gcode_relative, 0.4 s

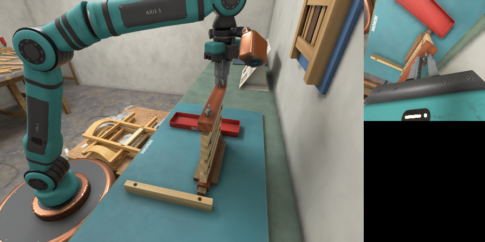R 795 275 1059, 0 0 -100, 64 77 0, 17. Camera 889 -302 1270, -33 78 -54, 93 36 -4

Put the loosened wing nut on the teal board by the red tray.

G91 G1 X-0.4 Y-0.2 Z0.3 A0.0 B0.0 C45.6 S0.0
